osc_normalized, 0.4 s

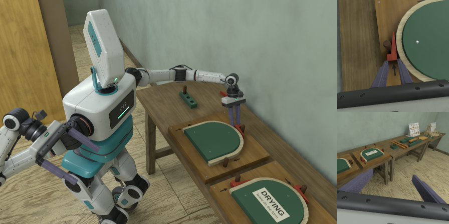R 242 -387 403, 86 11 -50, 8 -99 -8, 128. L 587 460 57, 28 -23 -93, -64 -77 0, 30. Base. Camera 743 -891 1157, -31 72 -62, 91 41 3

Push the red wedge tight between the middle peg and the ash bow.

[0.000, 0.000, 0.000, 0.000, 0.000, 0.000, -1.00, 0.050, -0.041, -0.005, 0.000, 0.000, 0.000, 0.81, -0.001, 0.000, 0.002]
